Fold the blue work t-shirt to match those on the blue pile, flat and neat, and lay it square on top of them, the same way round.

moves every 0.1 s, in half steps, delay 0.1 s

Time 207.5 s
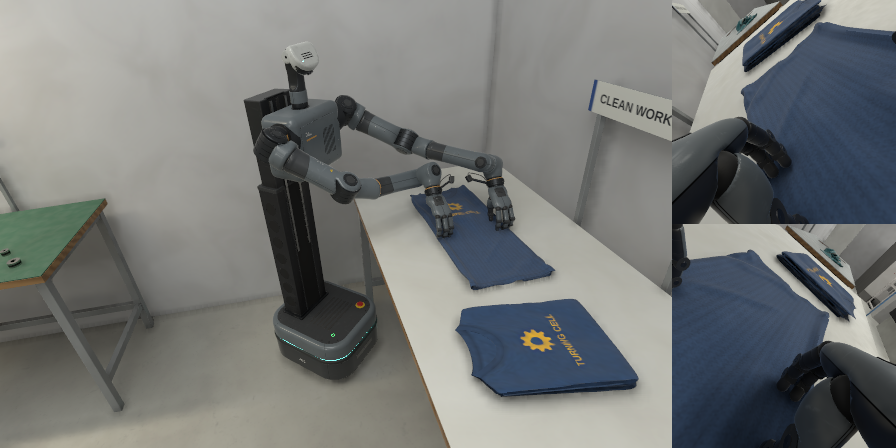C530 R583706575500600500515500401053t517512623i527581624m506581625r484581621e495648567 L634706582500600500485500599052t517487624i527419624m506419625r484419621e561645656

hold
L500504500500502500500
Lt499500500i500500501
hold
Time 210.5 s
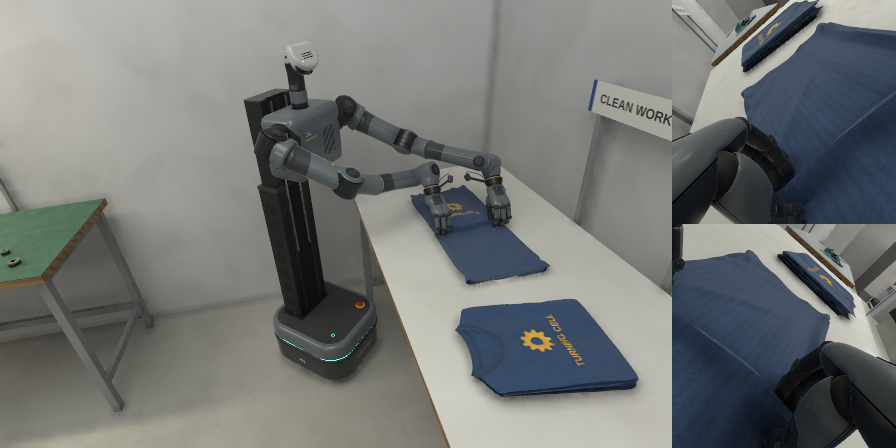C530 R583707578501600500515500401027t517524623i525568625m506568624r486568621e498643565 L633706585500600499486501599027t517476624i525432625m506432625r486433621e561646659

R499504506t500504500i500495500m500495500r500496500e504490499 L500504507t500496500i500505500m500505500r500505500
R499504506t500504500i500495500m500495500r500496500e504490499 L500504507t500496500i500505500m500505500r500505500
R499504506t500504500i500495500m500495500r500496500e506492501 L500504507t500496500i499505500m500505500r500505500
R500504507t500504500i499495500m500495500r500496500e506492501 L500504507t500496500i499506500m500505500r500506500
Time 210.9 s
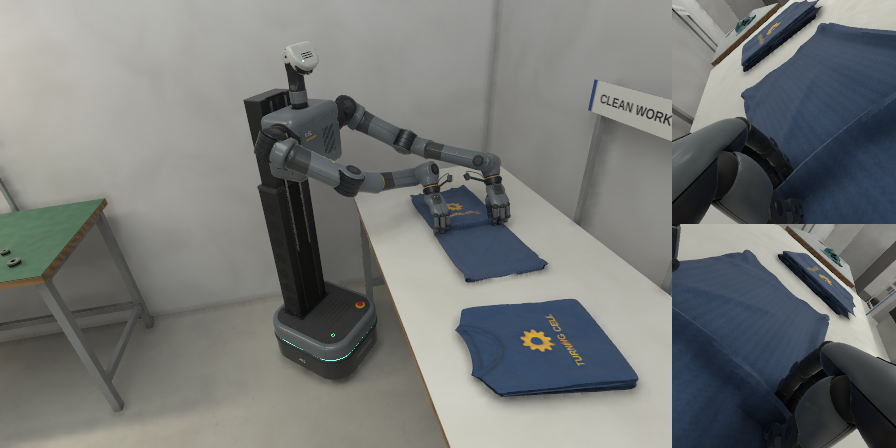C530 R582707579501600500515500401018t517528623i525562625m506562625r486563621e499641564 L633706587500600500486500599017t517471624i525438625m506438625r486440621e560647661

R499504508t499504500i499494500m500495500r500496500e506492501 L499502508t500496500i499506500m500505500r500506500
R499504508t499504500i499494500m500495500r500496500e504492499 L499502508t500496500i499506500m500506500r501506500
R499502508t500505500i499494500m500495500r500496500e506490501 L500502507t500495500i499507499m500506499r501506500
Rt500505500i499493499m500494500r500495500e506490501 L502502506t500494500i499508499m500506499r501506499
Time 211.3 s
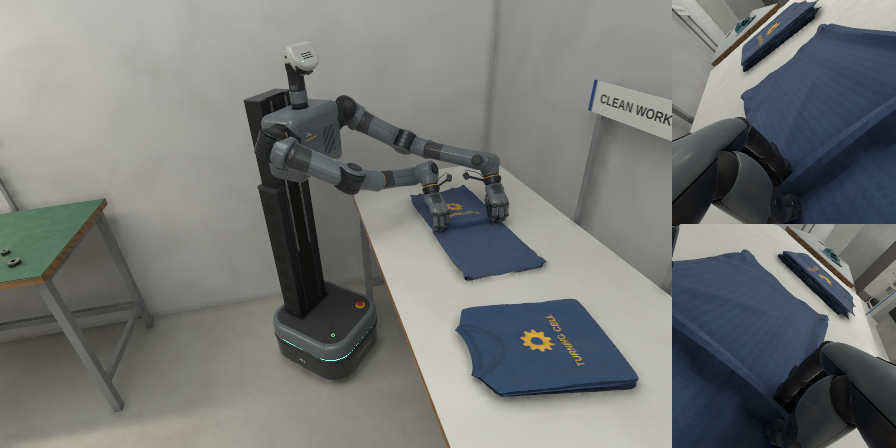C530 R582706581501600500515500401010t517531624i524557626m506557625r486558621e500639564 L633706588500600500486500599008t517468624i524443626m506444625r487447622e560648663

Rt500507499i499492498m500494499r500495500 L501502504t500498499i499508498m500506499
Rt500503499i499492498m500493499r500495500e504490499 Lt500498499i500504499m500506499
Rt501505499i500496499m500497499r501494500 L501502502i500502499m500507499r500502500
Rt501512497i499493498m500496498r501494500 Lt501487497i500506498m500502498
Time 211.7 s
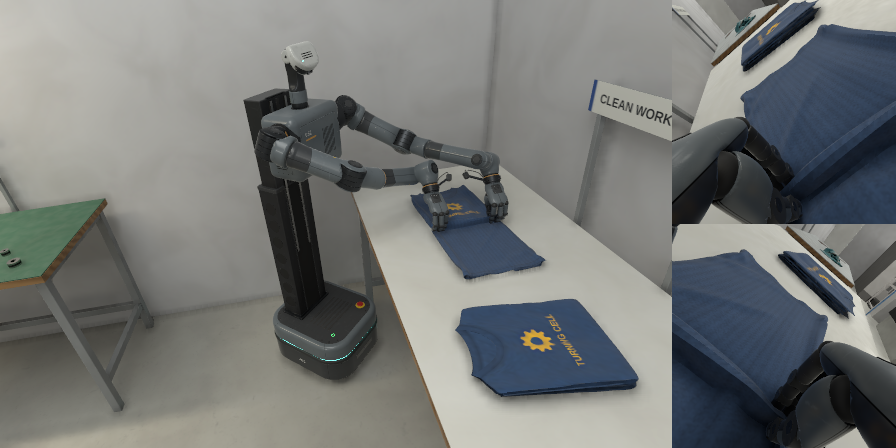C530 R582706581501600500515500401006t516531624i524553626m506553626r487552621e501637564 L633706589500600500486500599007t516471624i524447625m506448626r487451621e560648664

Rt502520494i499489496m500495497 Lt502480495i499510496m500503497
Rt503524492i499487494m500493496 Lt503475492i499513495m500505496
R500502500
R499502498i499487495 L500502497
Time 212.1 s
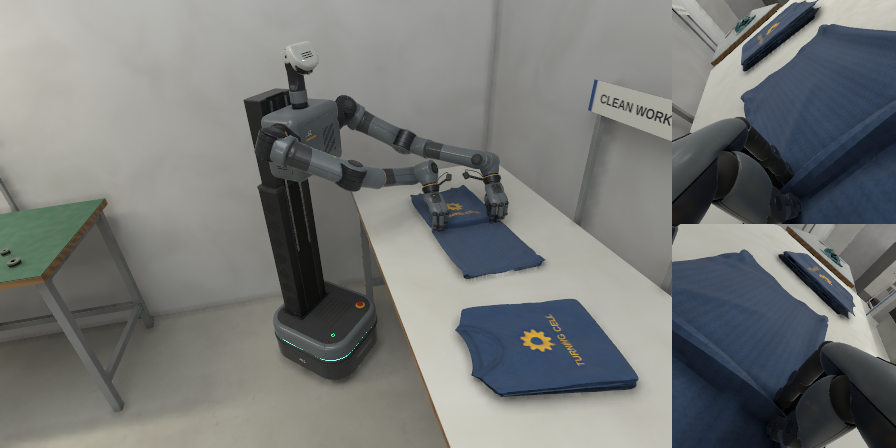C530 R582706581501600500515500401003t516533624i524553625m506553625r487549622e501636564 L633706589500600500486500599005t516468624i524447625m506447625r487451622e560647664

hold
hold
hold
hold
R500498500e506488498 L501496502
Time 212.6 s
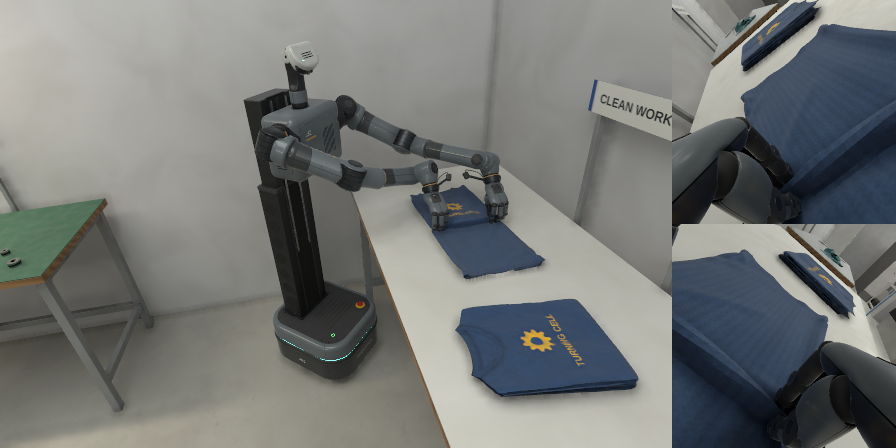C530 R582706581501600500515500401003t516533624i524553626m506553625r487549622e501636563 L633706589500600500486500599005t516468624i524447625m506447625r487451622e560647663

R498492501e508480494 L501492502
R498488501e508482494 L501488502
R500484503e507482495 L500484503
R499482506 L499482506
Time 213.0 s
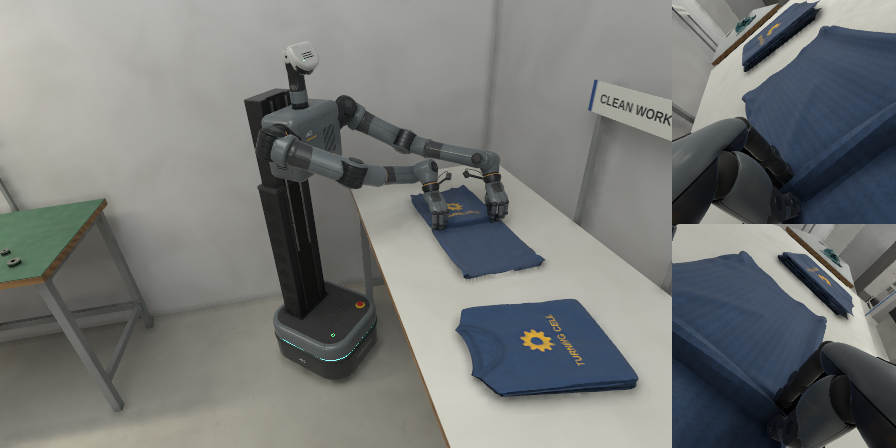C530 R582705582501600500515500401003t516534624i524553626m506553625r487549622e502633562 L633705589500600500486500599005t516468624i524447625m506447625r487451622e560647664

R497482507498500501500 L499482508
R499482508 L500482510
R500482510 L500482510
R498482511497500500500 L500482510497500500500
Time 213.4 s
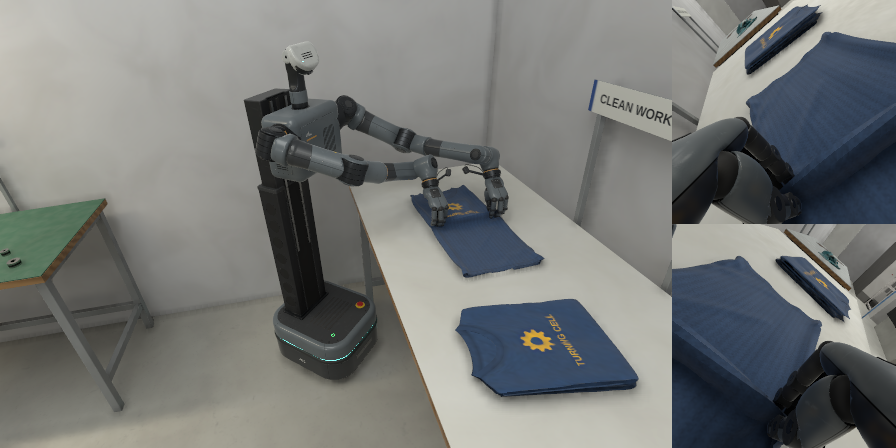C530 R582701583500600500515500401003t516534624i524553626m506553625r487548622e503631562 L633701590500600500486500599005t516468624i524447625m506447625r487451622e561647667

R497482510 L498482511
R497484510497500500500 L498484511497498500500
R497486510 L498486511
R498490511497500500500e503488505 L500488510497500500500
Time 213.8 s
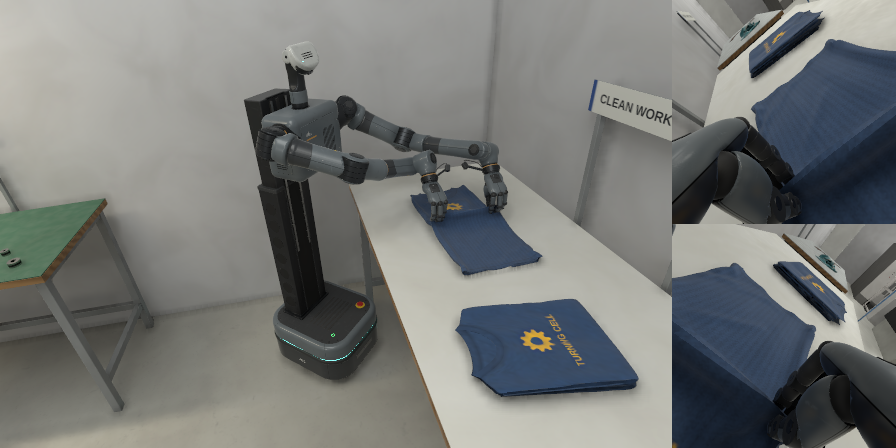C530 R582697585501600498515498401003t516534624i524553626m506553625r487548622e503629562 L633697593500600498485502599005t516468624i524447626m506447625r487451622e560648671

R499492508e506484505 L500490507
Re504490502
hold
L499500498
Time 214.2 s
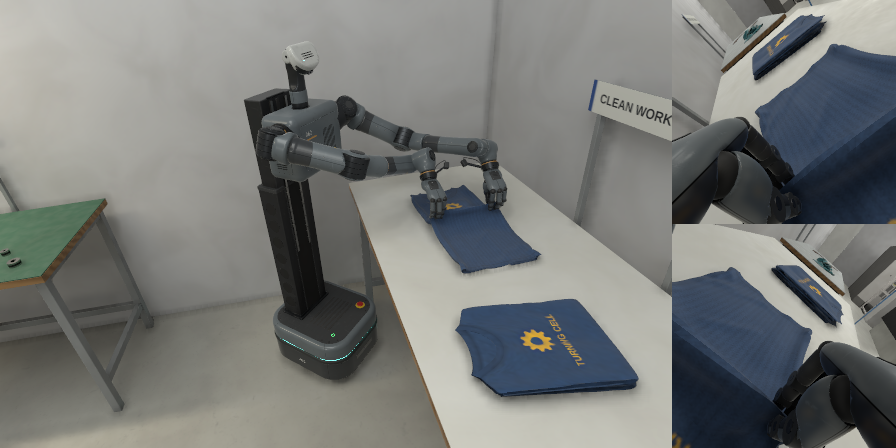C530 R581695587501600497515496401003t516534624i524553626m506553625r487548622e504627563 L632695594501600497485504599005t516468624i524446626m506447625r487451622e560648673

R499498498
hold
hold
hold
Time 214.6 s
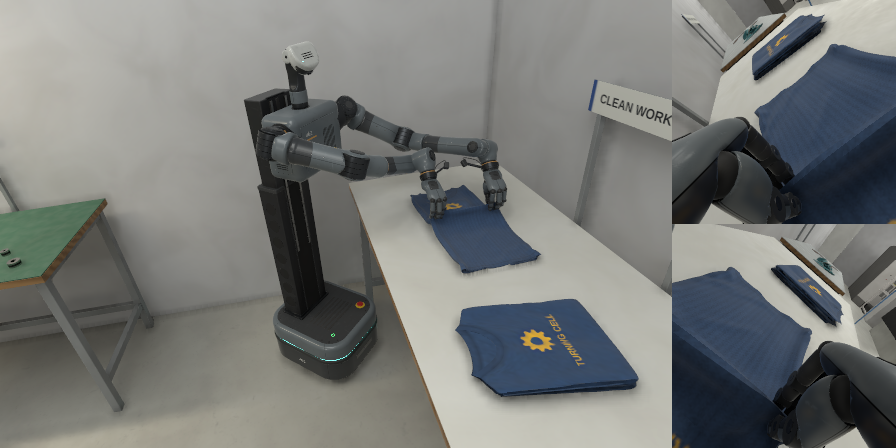C530 R581695587501600497515497401003t516534624i524553626m506553625r487548622e504627563 L632695594501600497485503599005t516468624i524446626m506447625r487451622e560648673

R500500500
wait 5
L501500502
hold
R500496503 L500496503
R499490508e505488504 L499488508
R498484514e509478506 L498482514
R495480518497500500500e507472507 L497478517497500500500
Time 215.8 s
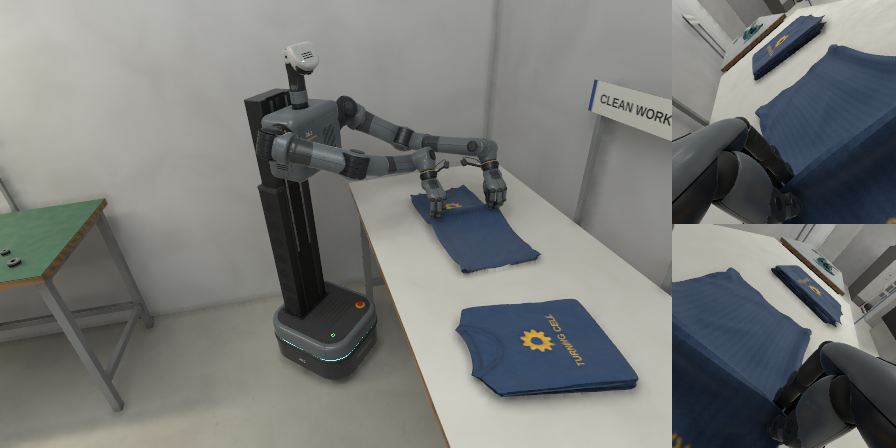C530 R581694587501600497515497401003t516534624i524553626m506553625r487548622e505626563 L632694595501600497485503599005t516468624i524446626m506447625r487451622e560648674

R497476520e511464512 L498476521
R495472521e511462512 L497472524
R495470521e511462512 L497470524
R496470522498500501500e505464514 L496468522498500501500
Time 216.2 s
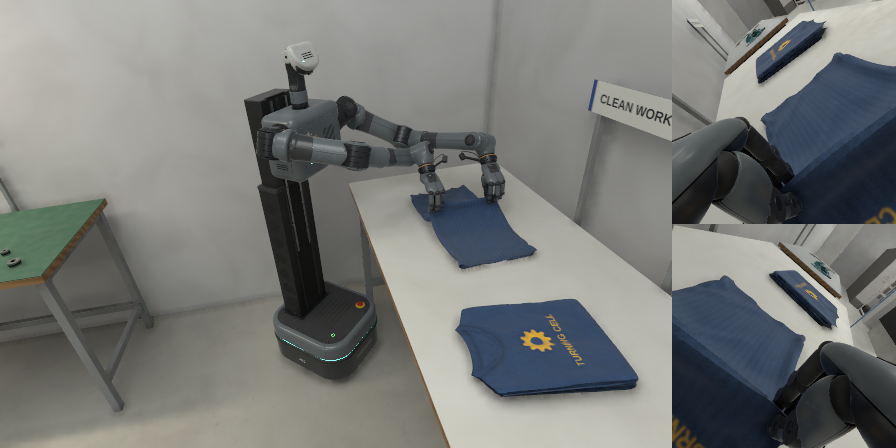C530 R581689592501600495515495401003t516534624i524553626m506553625r487548622e507619565 L632689599501600496485505599005t516468624i524446626m506447625r487451622e560647679

R496468522e505472514 L496470522498500501500
R496468522e504476512 L497468524
R496470525498500501500e505476518 L496470525
R497468524e504468519 L497470524497500500500
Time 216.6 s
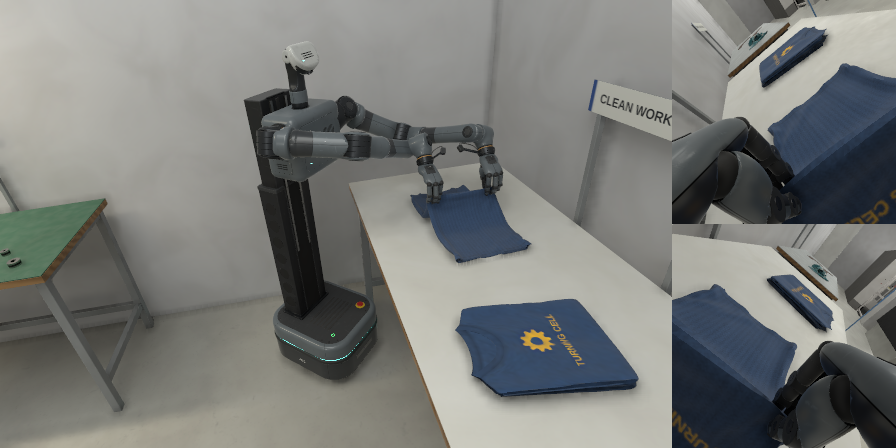C530 R580682597501600495515495401003t516534624i524553626m506553625r487548622e508612568 L631682604501600494485506599005t516468624i524446626m506447625r487451622e560646684

R496472522 L497472524
R497472520499500498500 L498470521
R495478518 L495476518
R496480515e500482514 L498480514e502496506
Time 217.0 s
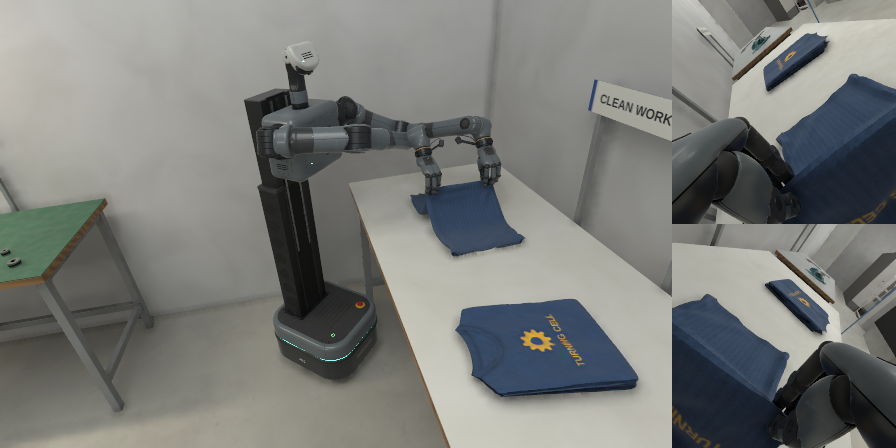C530 R579676602501600494515494401003t516534624i524553626m506553625r487548622e509607572 L630676610501600493485507599005t516468624i524446626m506447625r487451622e559645689

R498484511498500501500e500480514 L498486511e500494510
L500492507
R500498503 L500496503
hold
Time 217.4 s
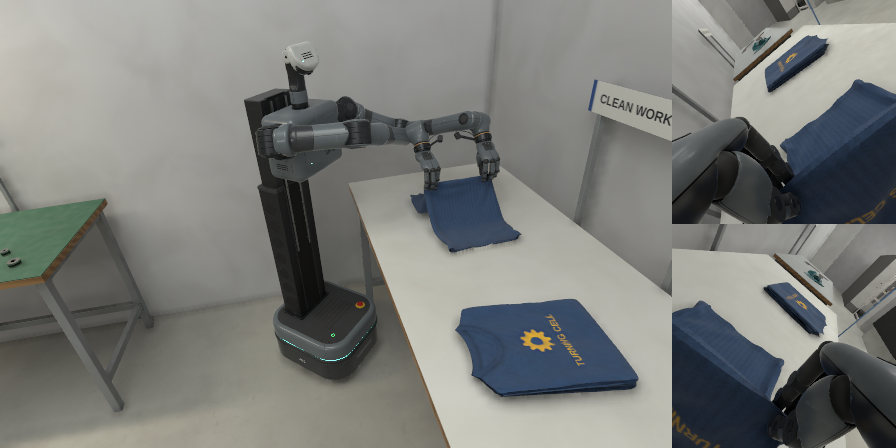C530 R579673605501600493515493401003t516534624i524553626m506553625r487548622e509604574 L630673612501600493485507599005t516468624i524446626m506447625r487451622e559644692

hold
hold
hold
R498498501 L501500502
L501500502
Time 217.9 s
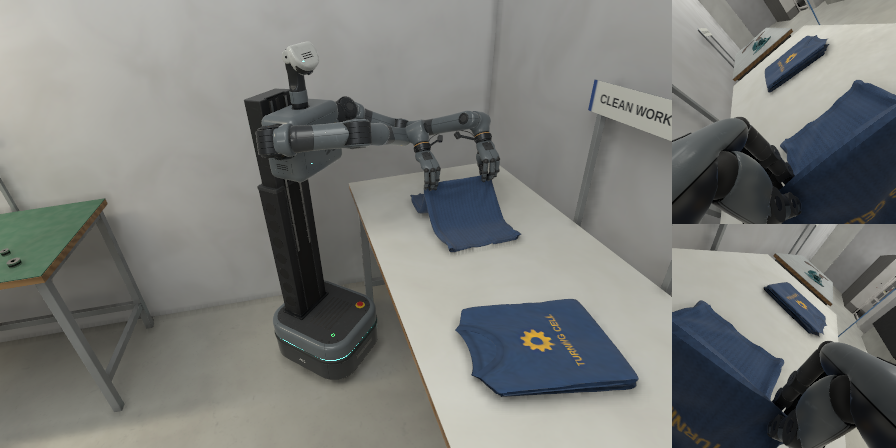C530 R579673605501600493515493401003t516534624i524553626m506553625r487548622e509604574 L630672612501600493485507599005t516468624i524446626m506447625r487451622e559644692

hold
R499498498 L498498501
hold
hold
hold
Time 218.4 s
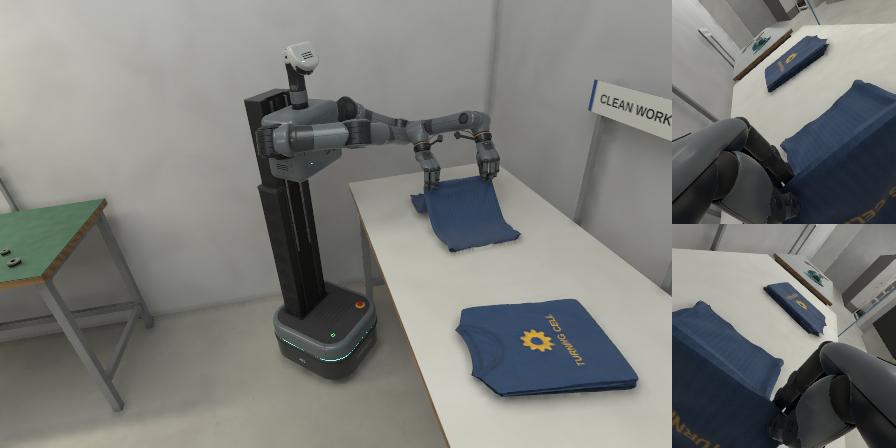C530 R579672605501600493515493401003t516534624i524553626m506553625r487548622e509604574 L630672612501600493485507599005t516468624i524446626m506447625r487451622e559644692

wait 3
R498496501 L500496500
R498488501e500490500 L500488500e500490500
R500480500e500478500 L500480500e500478500
R499472498e500470500 L500472500e500470500
R497464500e499466498 L499464498e500466500
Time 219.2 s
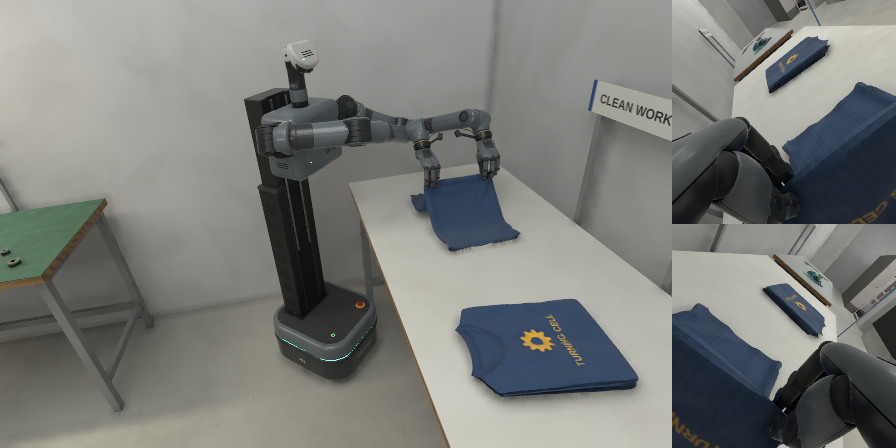C530 R579670605501600493515493401003t516534624i524553626m506553625r487548622e509602574 L630670612501600493485507599005t516468624i524446626m506447625r487451622e559641692

R497456500e500460497 L499456498e500462500
R499450498e500456497 L500448500e502458499
R500452500e499458498 L500452500e500458500
R498458501e500460500 L499458498e500458500
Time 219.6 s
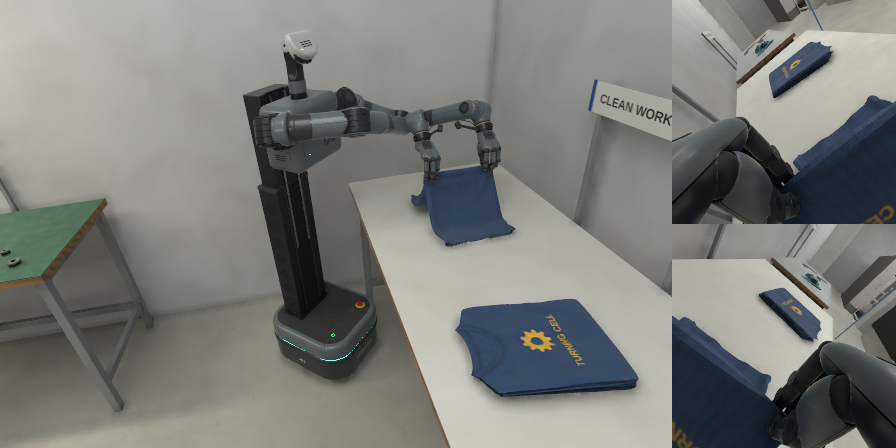C530 R579661605501600493515493401003t516534624i524553626m506553625r487548622e509593574 L630661612501600493485507599005t516468624i524446626m506447625r487451622e559633692

R498460501e500458500 L500458500e500458500
R500460500e500458500 L500458500e500460500
R500460500e500460500 L500460500e500460500
R499460498e500460500 L500460500e498460501
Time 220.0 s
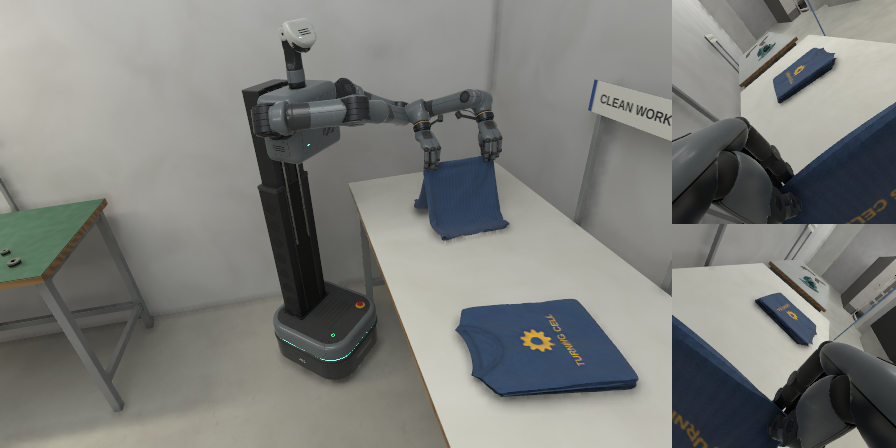C530 R579651605501600493515493401003t516534624i524553626m506553625r487548621e509584574 L630651612501600493485507599005t516468624i524446626m506447625r487451622e559624692

R499460498e500460500 L500462500e498460501
R498458501e500460500 L500458500e500460500
R498460501e500460500 L498460501e500462500
R500462500e500462500 L500460500e498462501
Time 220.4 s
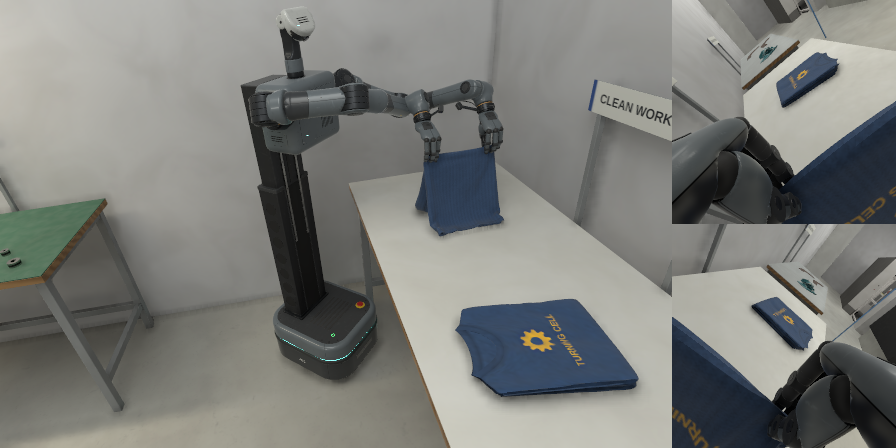C530 R579642605501600493515493401003t516534624i524553626m506553625r487548621e509575574 L630642612501600493485507599005t516468624i524446626m506447625r487451622e559615692

R500462500e500462500 L498462501e498462501
R498460501e500460500 L500458500e498460501
R498460501e500460500 L500460500e500460500
R497460500e500460500 L500462500e500460500
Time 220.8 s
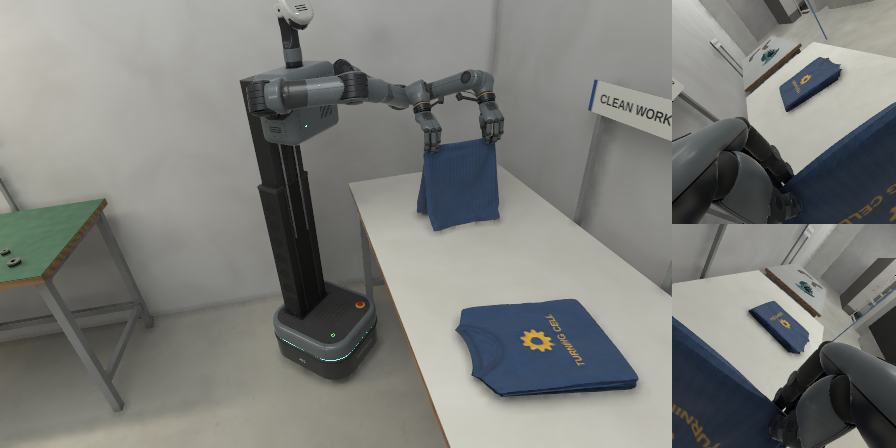C530 R579634605501600493515493401003t516534624i524553626m506553625r487548621e509566574 L630634612501600493485507599005t516468624i524446626m506447625r487451622e559606692

R499458498e499460498 L498460501e498460501
R500458500e500458500 L500456500e498458501
R498458501e500458500 L499456498e500458500
R498458501e500458500 L499458498e500460500
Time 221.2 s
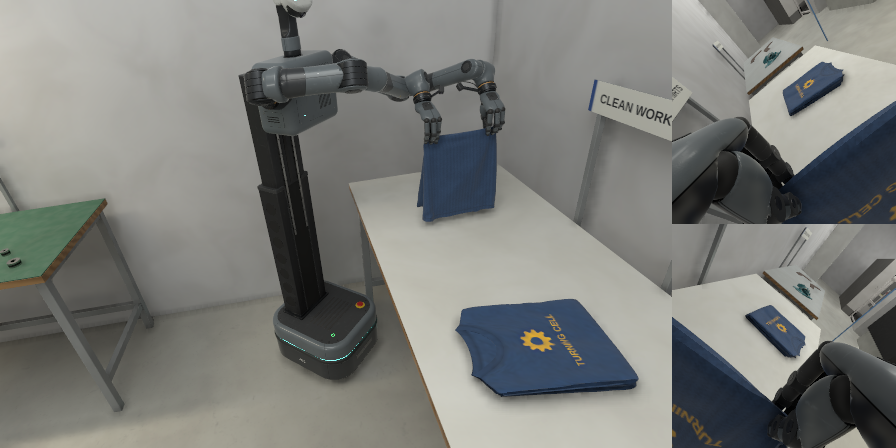C530 R579625605501600493515493401003t516534624i524553626m506553625r487548621e509557574 L630625612501600493485507599005t516468624i524446626m506447625r487451622e559597692

R499460498e499460498 L500460500e500460500
R499460498e499460498 L500458500e500460500
R500462500e500462500 L500460500e498462501
R499460498e500462500 L499460498e500462500
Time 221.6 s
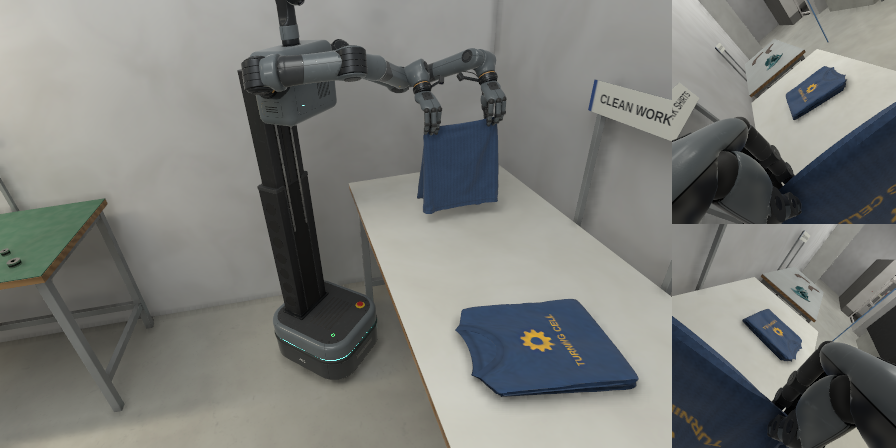C530 R579616605501600493515493401003t516534624i524553626m506553625r487548621e509548574 L630616612501600493485507599005t516468624i524446626m506447625r487451622e559588692

R497462500e499462498 L499464498e500464500
R498464501e500464500 L499466498e500464500
R498466501e500466500 L500466503e498464501
R499468498e500466500 L498468501e497464500
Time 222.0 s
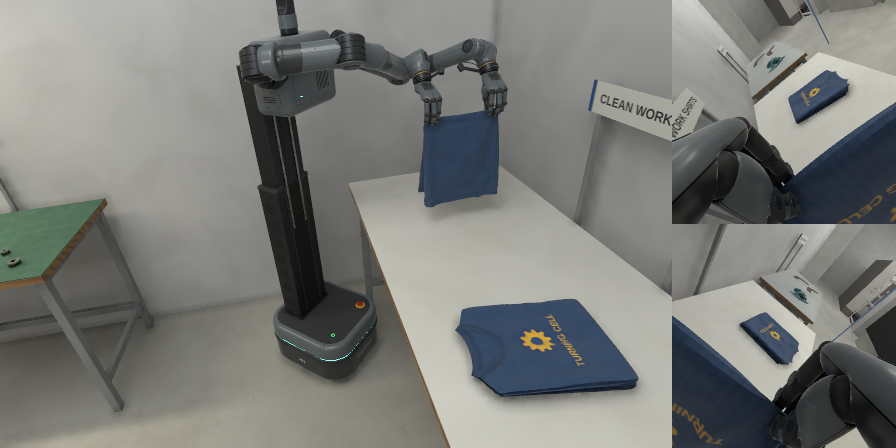C530 R579608605501600493515493401003t516534624i524553626m506553625r487548621e509540574 L630608612501600493485507599005t516468624i524446626m506447625r487451622e559580692

R500476500e501470502 L498476501e497470500
R498486501e500482503 L500484500e498482501
R498494501 Le500494500
hold
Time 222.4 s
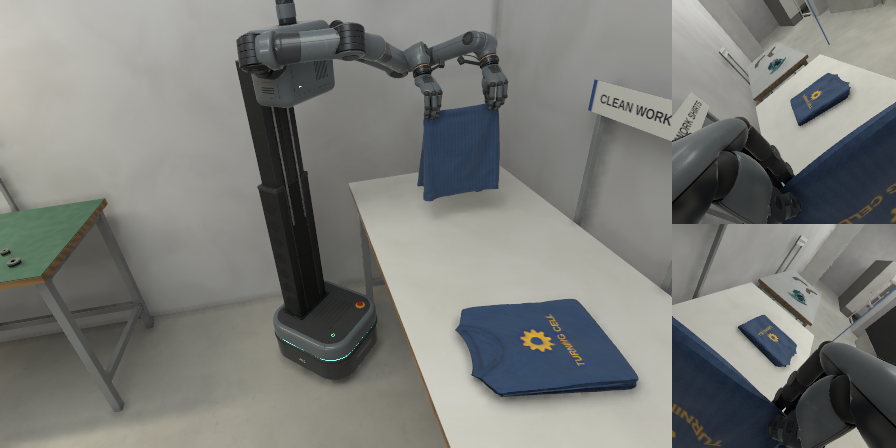C530 R579603605501600493515493401003t516534624i524553626m506553625r487548621e509534574 L630603612501600493485507599005t516468624i524446626m506447625r487451622e559574692

hold
R499498498
hold
hold
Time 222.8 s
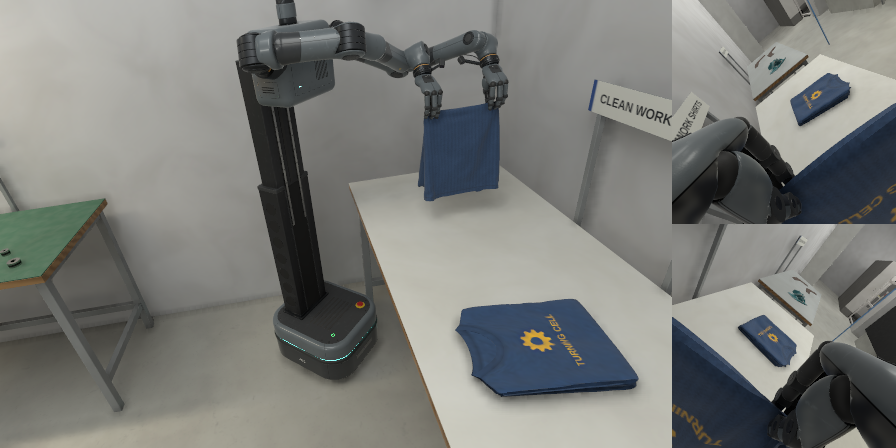C530 R579603605501600493515493401003t516534624i524553626m506553625r487548621e509534574 L630603612501600493485507599005t516468624i524446626m506447625r487451622e559574692

hold
hold
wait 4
R491498494500498500500 L489498498499498498500
R482498485500494500500 L480498497499494498500
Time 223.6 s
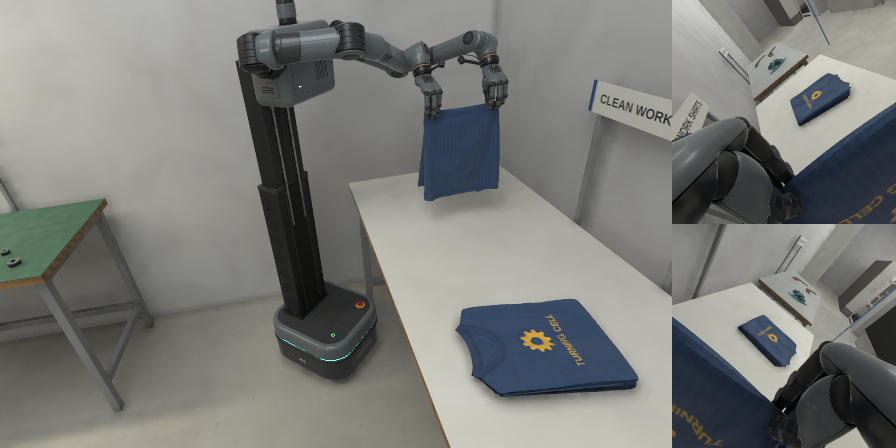C530 R579602605501600493515493401003t516534624i524553626m506553625r487548621e509534574 L630603612501600493485507599005t516468624i524446626m506447625r487451622e559574692

R476498480500494500500 L475498493500492500500
R474498477500492500500 L473496492500492500500
R473500475500492500500 L470498492500492500500
R473500475500490500500 L470498492498490501500
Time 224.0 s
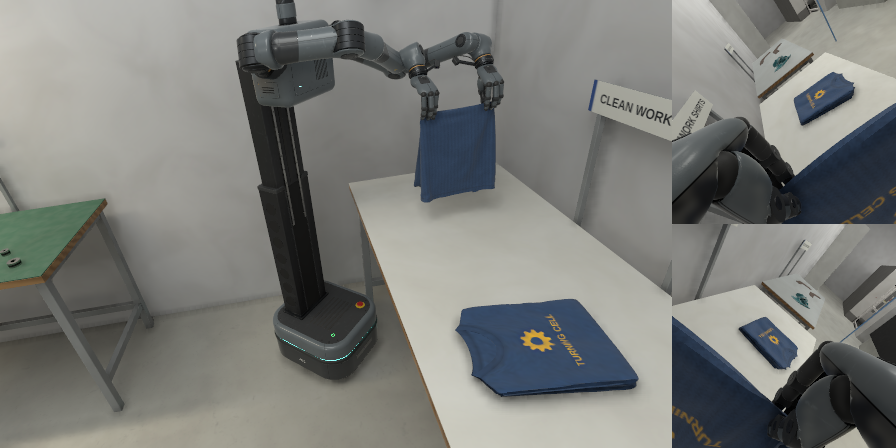C530 R575602601502600493520493402003t517534624i524553626m506553625r487548621e508532566 L626602611502600493480507598005t516468624i524446626m506447625r487451622e557576695

R473500475500490500500 L468498493498490501500
R470498472500490500500 L467500494500490500500
R468498471498488501500 L464498494500488500500
R468498471500488503500e481478459 L460498492500488500500
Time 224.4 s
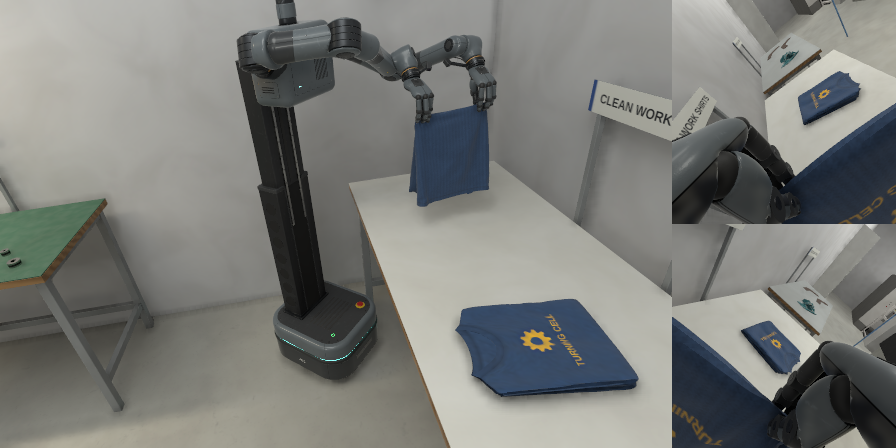C530 R569602595503600493527492404003t517534624i524553626m506553625r487548621e505530556 L619602610502600493473508596005t516468624i524446626m506447625r487451622e553578699

R466498470501488502500 L460498492500488500500
R465498468500488500500 L457498491500488500500
R465500468500486500500 L456498489499486498500
R465500468498486501500 L456498489497486500500
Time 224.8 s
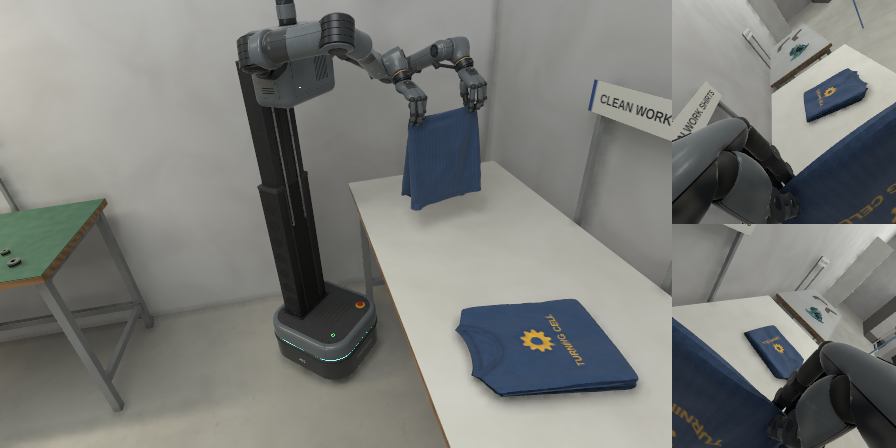C530 R562602589503600493537492407003t517534624i524553626m506553625r487548621e500526547 L610602608503600493463508593005t516468624i524446626m506447625r487451622e549581703

R464498467498488501500 L454498491498486501500
R464498467500486500500 L454500491500486500500
R463500465500486500500 L452500487500486500500
R465498464500486500500e464480462 L452498487500486500500
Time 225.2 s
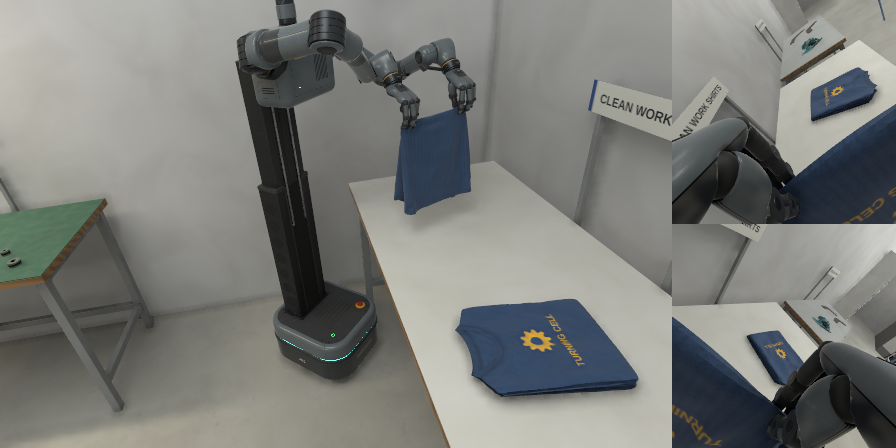C530 R554602581504600493546491412003t517534624i524553626m506553625r487548621e494523537 L600602606504600492453509588005t515468624i524446626m506446625r487451622e545584705

R466498465500486500500 L450498488500486500500
R464498467500486500500 L450498488500486500500
R465500468500486500500 L450500488500486500500
R467500467500486500500 L452500487500486500500
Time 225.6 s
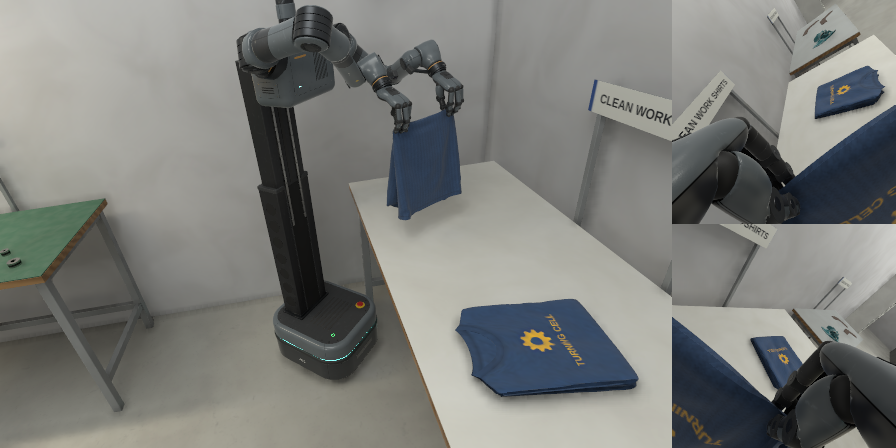C530 R546602574506600493556491418003t517534624i524553626m506553625r487548621e485519528 L589602603505600492444510582005t515468624i524446626m506446625r487450622e541588705

R467500467500486500500 L453500489500486500500
R468498469498486501500 L453498489500486500500
R468498471500488500500e453484475 L452498487500488500500
R469498473500488500500e450488474 L454498486500488500500
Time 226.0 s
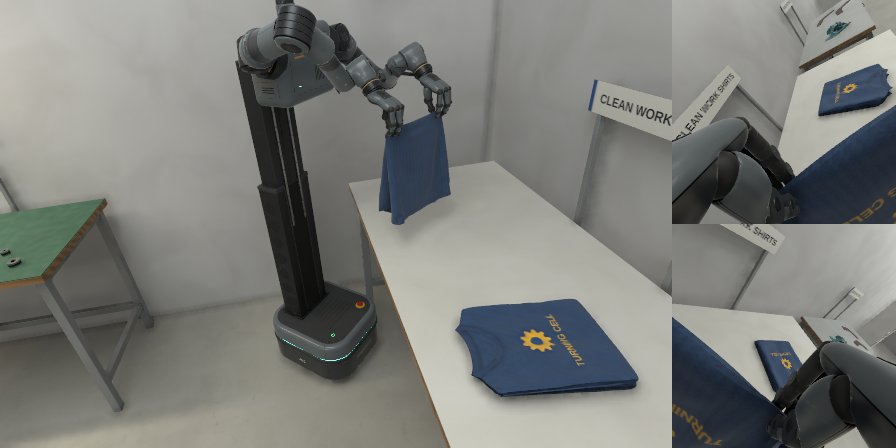C530 R539602566506600493565490424003t518534624i524553626m506553625r487548621e475518521 L579602600507599492435510576005t515468624i524446626m506446625r487450622e539591704

R470498472500488500500e448494475 L456498487500488500500
R473500480501486502500e451508476 L459500490500488500500
R486502505503486500500e441622451 L470500492500492500500t504477493
R496500512503490498500e440680457 L482500495501496502500
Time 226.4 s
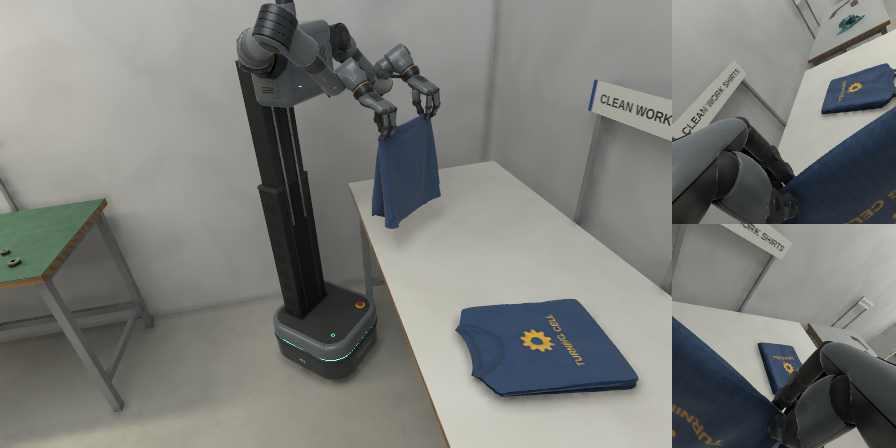C530 R533602561507600493572490431003t518534624i524553626m506553625r487548621e463517515 L569602598508599493429511569005t514468624i524447626m506446625r487450622e537594700

R494498485500498497500e429670476 L488500496501496502500
R490498472e443594491 L489500495i499514495
R491498484499500498500e461562500 L488498496500498500500t505477492
R493498493e466574507 L487500499500496500500m500508496
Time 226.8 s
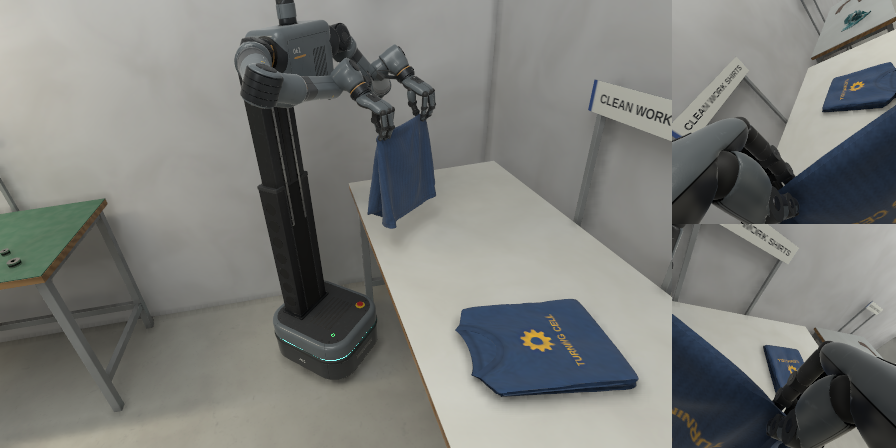C530 R531602559508600494575491434003t518534624i524553626m506553625r487548621e451547509 L566602596507600493426510567005t514468624i524446626m506446625r487450622e537595698

R490498492500496500500e455594517 L484498499499494498500
R485498486499494498500e438618534 L477498494500494500500
R483498483499492498500e431630551 L469498490500492500500
R482498481499492498500e437620564 L466500490500492500500
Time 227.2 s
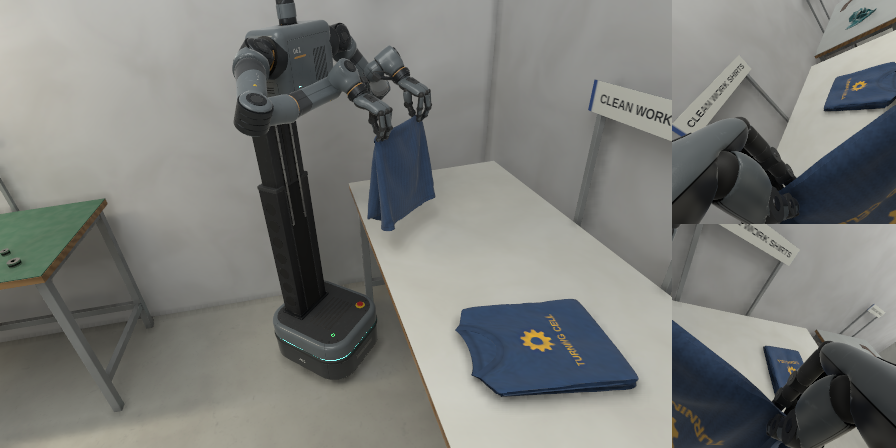C530 R529602557508600494577490436003t518534624i524553626m506553625r487548621e440567513 L562602596508599493424510564005t514468624i524447626m506446625r487450622e537597696

R481498479499492498500e443606572 L467500491500492500500
R484498484499494498500e453586572 L473498492500492500500
R488500486499496498500e466564563 L479498495500494500500
Re484554560 L490500500500496500500
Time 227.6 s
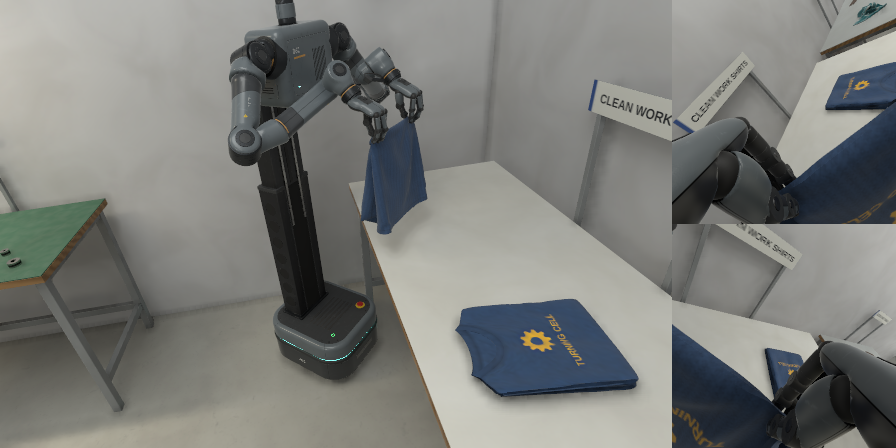C530 R524601552509599495580490441003t518534624i524553626m506553625r487548621e428591528 L555602594508599494420511559005t514468624i524447626m506446625r487450622e536599692

hold
Re502500499
R500500500
hold
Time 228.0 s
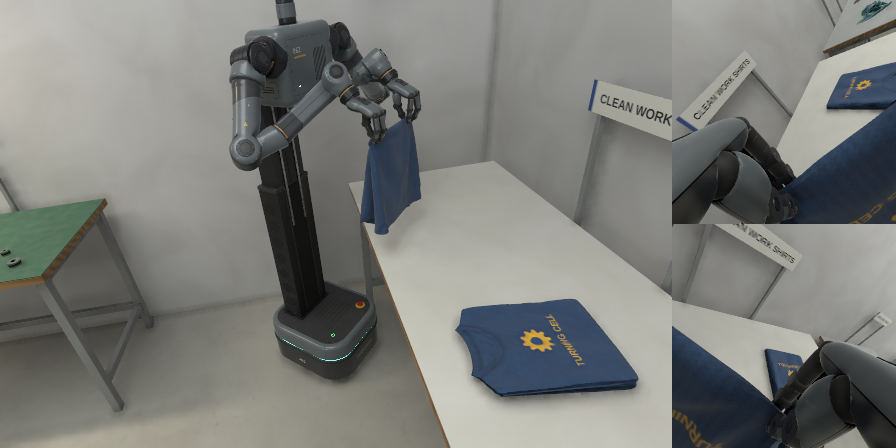C530 R524602551509599494581489442003t518534624i524553626m506553625r487548621e426597535 L554602594509599494419511558005t514468624i524447626m506446625r487450622e536599691

hold
hold
hold
hold
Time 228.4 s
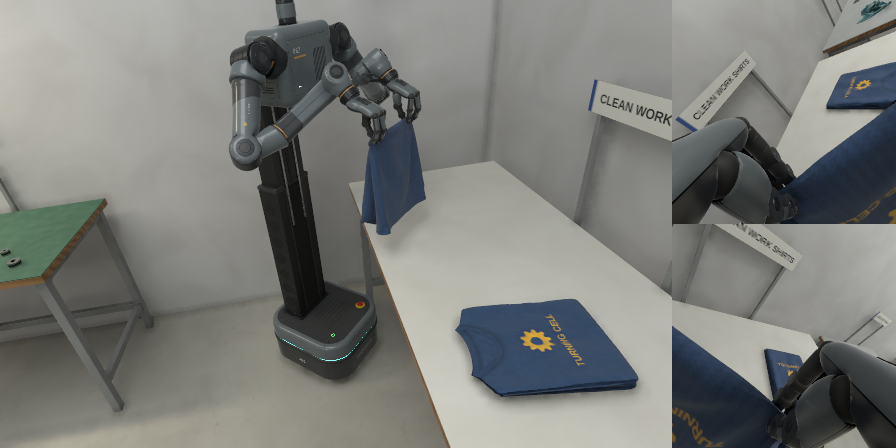C530 R524602551509599494581489442003t518534624i524553626m506553625r487548621e426597534 L554602593509599494419511558005t514468624i524447626m506446625r487450622e536599691

hold
hold
Re498486484
hold
